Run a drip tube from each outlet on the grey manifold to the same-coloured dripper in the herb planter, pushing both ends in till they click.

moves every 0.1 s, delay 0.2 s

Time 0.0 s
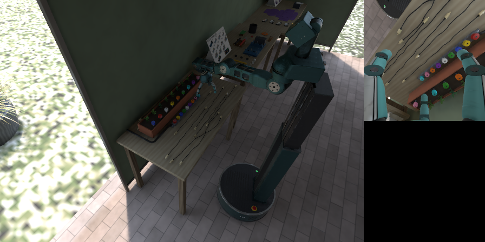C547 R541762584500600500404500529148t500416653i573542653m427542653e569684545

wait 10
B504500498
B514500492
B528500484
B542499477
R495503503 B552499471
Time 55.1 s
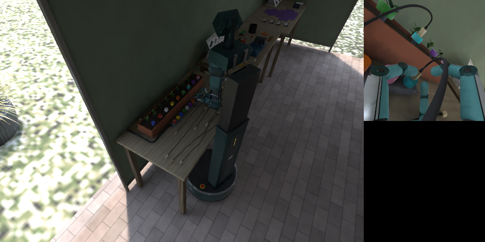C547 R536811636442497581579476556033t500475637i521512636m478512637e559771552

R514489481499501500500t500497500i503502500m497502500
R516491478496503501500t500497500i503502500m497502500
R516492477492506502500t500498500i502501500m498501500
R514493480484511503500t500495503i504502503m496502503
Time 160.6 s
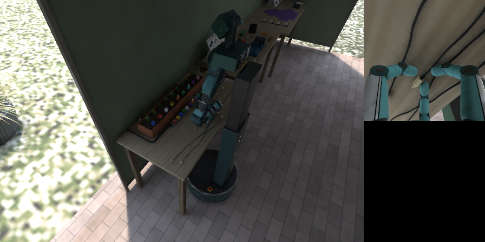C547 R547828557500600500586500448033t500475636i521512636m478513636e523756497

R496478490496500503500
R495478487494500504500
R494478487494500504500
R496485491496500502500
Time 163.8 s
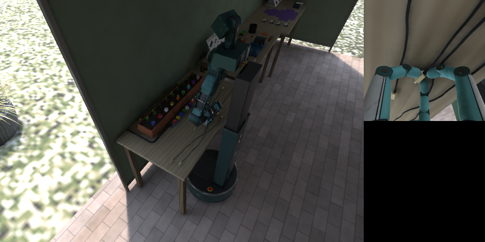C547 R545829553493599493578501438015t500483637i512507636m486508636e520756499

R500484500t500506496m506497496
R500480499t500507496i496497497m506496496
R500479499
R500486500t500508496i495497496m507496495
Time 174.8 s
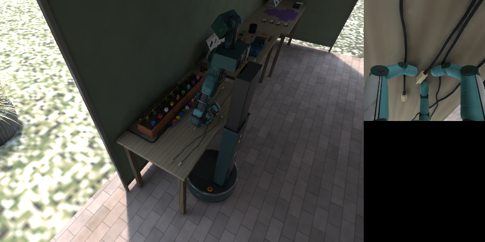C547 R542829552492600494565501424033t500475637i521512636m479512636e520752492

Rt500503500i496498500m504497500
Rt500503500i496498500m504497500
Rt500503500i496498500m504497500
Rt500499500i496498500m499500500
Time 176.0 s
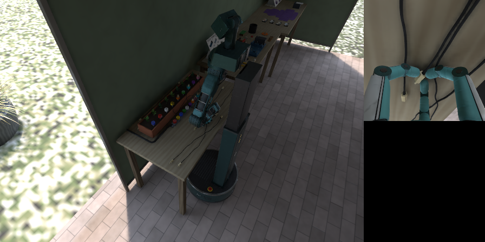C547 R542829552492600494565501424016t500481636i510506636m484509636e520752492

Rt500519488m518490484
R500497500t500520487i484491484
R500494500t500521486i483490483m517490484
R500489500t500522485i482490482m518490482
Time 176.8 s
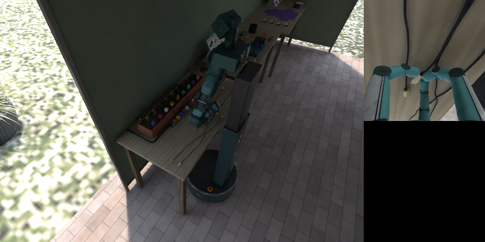C547 R542825552492600494565501424007t500480637i505503634m491505634e520751491

hold
Rt500526481i479488476m522487477
Rt500527481i479488475m522487476
hold
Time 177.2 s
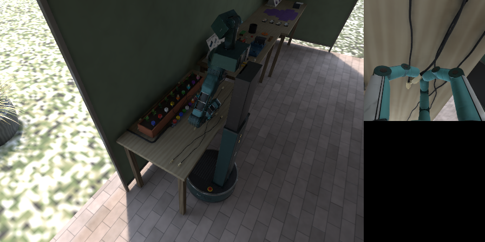C547 R541819552492600494565501424006t500480637i505503634m492505634e519750490

hold
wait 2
R503489510505497499500
R507478521511493498500
R511471533517489496500
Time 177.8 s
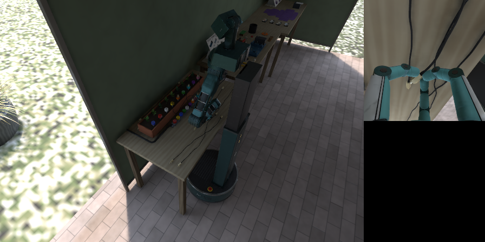C547 R541819552492599494565501424006t500480637i504503634m492505635e519750490

R514470540522487495500
R514469544524485494500
R514470545525486493500
R512470545525486492500
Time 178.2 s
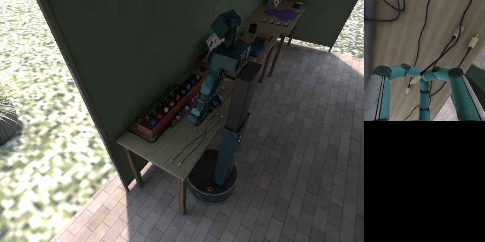C547 R546809565497599516575513436006t500480637i504503634m492505635e516753496

R510470545525486492500
R506471547525486493500
R504473549525486494500
R500475551524485495500
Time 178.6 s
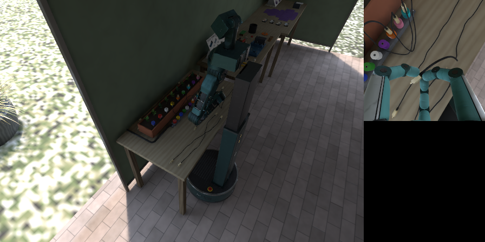C547 R551795585501587549589522459006t500480637i504503634m492505635e520758503

R496477553524484495500
R492481556525484495500
R489486557524484495500
R486491558524484494500
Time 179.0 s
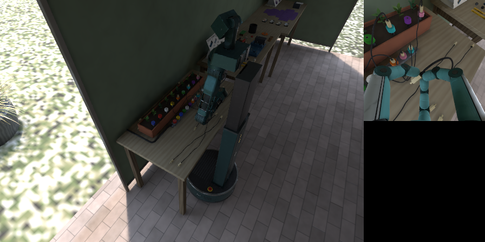C547 R551784607494565576596523488006t500480637i504502634m492505635e533765510

R484494559523484493500
R482498557523485491500
R480501555524486490500
R478505552524487489500
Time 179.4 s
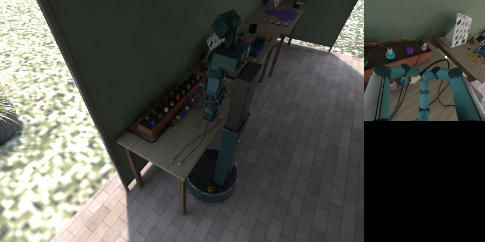C547 R546778632479537590598513517006t500480637i504502634m492505635e547770524

R475507550523488488500
R470513545519490488500
R467518539515493490500
R470520528508496493500
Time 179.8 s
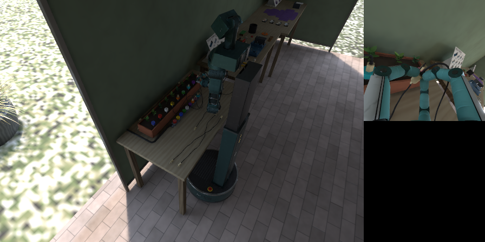C547 R536778655465509593593489536006t500480637i504502634m492505635e555770544

R475518517503498495500
R486512507t500528480i478487474m522487475
hold
hold
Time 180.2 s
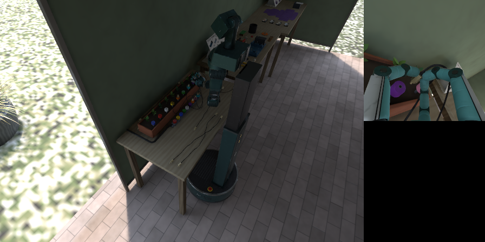C547 R524785668459500591588473540006t500480637i504502634m492505635e555768557

hold
hold
hold
hold
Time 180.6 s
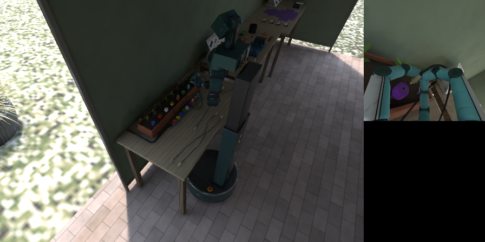C547 R523786668459500591588473540006t500480638i504502635m492505635e555768558

hold
hold
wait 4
R499507499
R499513498499500501500
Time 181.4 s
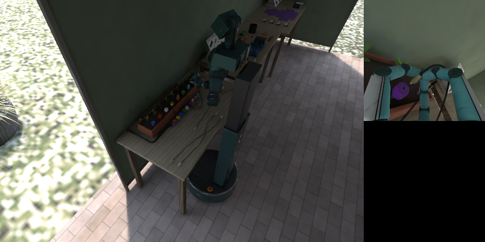C547 R523786668459501591588473540006t500480638i504502635m492505635e555768558

R500513499
R500509500
R500507500
R500507499
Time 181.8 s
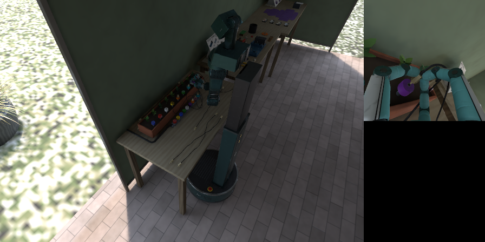C547 R523790668459501591588474540006t500480638i504502635m492505635e555768559

R500508500
R500510500
R500514500
R500516500
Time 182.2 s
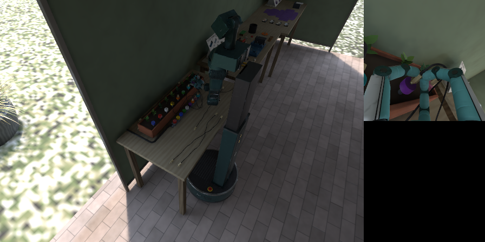C547 R523792667459500591588474540006t500480638i504503635m492505635e555767560

R500517500
R500517500498500499500
hold
hold
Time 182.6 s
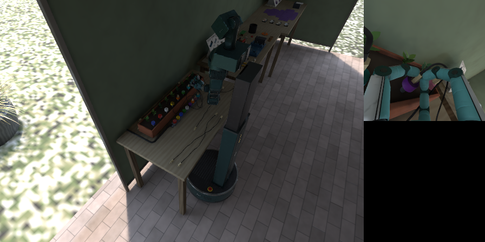C547 R523794667459499591588474540006t500480638i505503635m492504635e555767561

hold
hold
R499506500
R499501500t500526481
R499500499t500523485i484491482m517490482
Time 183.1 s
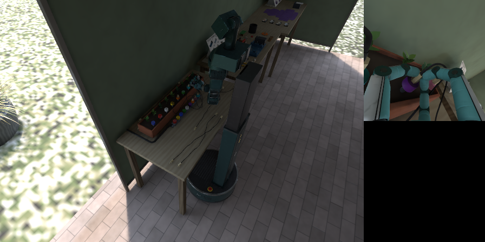C547 R523794667458499591588474540006t500480638i505503635m492504635e555767562

Rt500512493i498499494m504498494
R500500499t500503499i509505501m494503501
Ri512507501m492505501
Ri512507502m492505502
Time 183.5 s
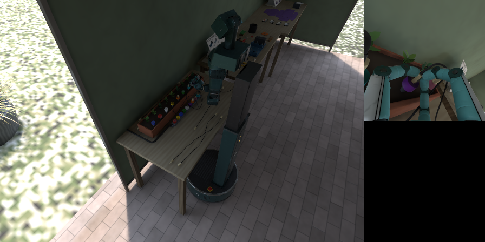C547 R523794667459501591588474540007t500480638i505503635m492505635e555767560

Rt500503498i509505502m493504502
Rt500503498m498501501
Rt500500498i506503501m498501500
R502499499t500498498i506504501m498501500
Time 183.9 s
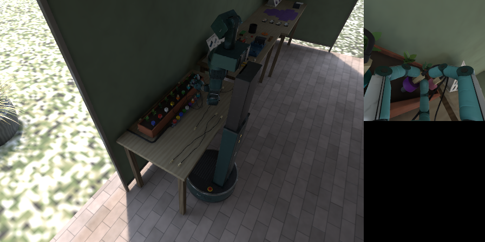C547 R522794667458501591588474540022t500481637i517510636m483510637e555767560

R502497497t500497498
R502498497i501500500
Ri497498500
Rt500499501
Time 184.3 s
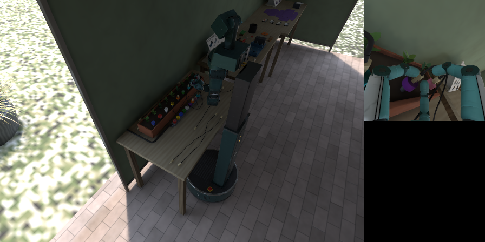C547 R523793666459501591588474540030t500479635i523513637m482511637e555767559

Ri497498499
R500499499t500498501i500500499m498501499
R502497496
R504495491t500497500i502501500m497502500
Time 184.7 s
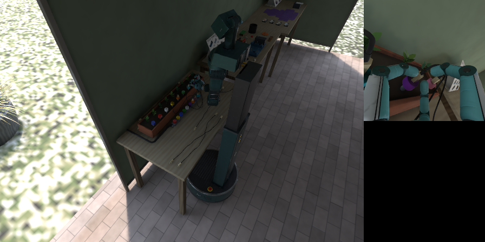C547 R523794666459501591588474540028t500478636i520511637m481511637e555768559

R506493486t500496500i504502500m496502500
R508491482t500498500i502501500m498501500
R509489480t500494500i506503500m495503500
R510487479t500498500i502501500m498501500
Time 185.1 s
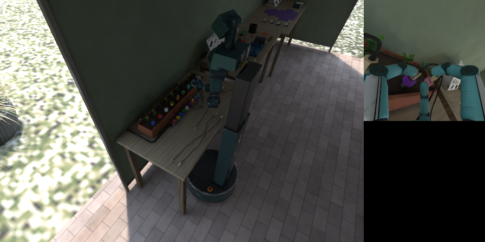C547 R525791662459501591588474540035t500474636i522513636m478513636e555769555

R510483476t500494502i506503502m494504502
R511479473500499499500t500493506i507504506m493504506
R511476469505500492500
R510474467512501484500t500496503
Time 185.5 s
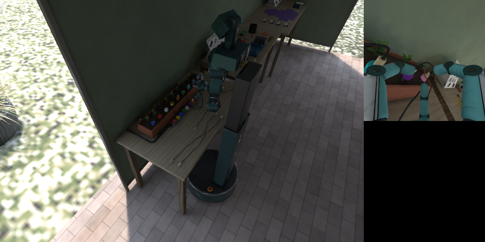C547 R529785652458501591588473540045t500469637i527515637m473515637e554770545

R507476468516501478500
R505480472515500476500
R504484474514499475500
R504487475513499474500
